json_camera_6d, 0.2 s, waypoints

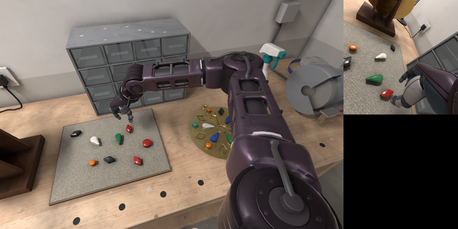R -170 15 611, 10 69 72, -92 -20 32, 22, tips 12 16 105, 13 64 106, 5 37 62, -8 34 55, -18 33 50. Base. Head -43 46. Camera 1406, 0 -69 -72
{"arm": {"position": [-0.170, 0.015, 0.611], "rotation": [-0.368, 0.694, -0.619, -0.924, -0.203, 0.323], "gripper": 0.022, "thumb": [0.012, 0.016, 0.105], "index": [0.013, 0.064, 0.106], "middle": [0.005, 0.037, 0.062], "ring": [-0.008, 0.034, 0.055], "little": [-0.018, 0.033, 0.050]}, "base": [0.000, 0.000, 0.000], "head": [-0.751, 0.805]}

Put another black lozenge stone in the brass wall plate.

{"arm": {"position": [-0.296, 0.037, 0.611], "rotation": [-0.380, 0.700, -0.604, -0.919, -0.210, 0.335], "gripper": 0.023, "thumb": [0.012, 0.016, 0.105], "index": [0.013, 0.064, 0.106], "middle": [0.005, 0.037, 0.062], "ring": [-0.008, 0.034, 0.055], "little": [-0.018, 0.033, 0.049]}, "base": [0.000, -0.001, 0.000], "head": [-0.749, 0.805]}
